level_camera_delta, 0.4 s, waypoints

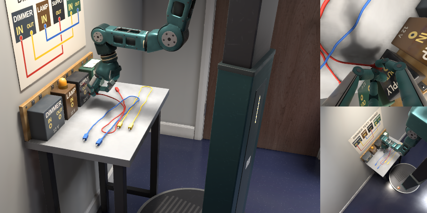R -229 623 1260, -42 90 10, -88 -43 22, 17, tips 0 23 124, 12 7 149, -12 7 149. Base. Camera 672, 1 47 88, 100 -3 0

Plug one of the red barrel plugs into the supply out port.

R495502502500505501485t500500500i483490489m517490489 B500500500
